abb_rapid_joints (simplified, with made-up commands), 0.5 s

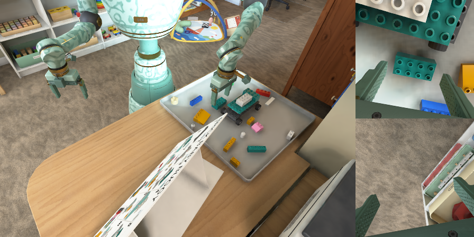R joints 7 -2 11 95 136 122 127, 372 -294 819, 0 0 -100, 0 100 0, 110. L joints 22 49 -45 93 77 -91 -79, 378 345 828, 0 0 -100, 69 -72 0, 78. Torso joints 444. Base. Camera 1057 169 1440, -67 0 -74, -2 100 1
T_ROB_R: MoveAbsJ [6.8,-1.6,11.2,94.8,135.7,121.7,126.7], v10, fine, tool0;
T_ROB_R: g_MoveTo 110.0;
T_ROB_L: MoveAbsJ [22.2,49.4,-44.7,92.7,76.6,-90.8,-78.8], v10, fine, tool0;
T_ROB_L: g_MoveTo 78.4;
Set_torso [443.7];
Set_base [0.0,0.0,0.0];

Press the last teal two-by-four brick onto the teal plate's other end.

T_ROB_L: MoveAbsJ [21.3,47.0,-45.3,88.2,73.1,-86.7,-81.8], v60, fine, tool0;
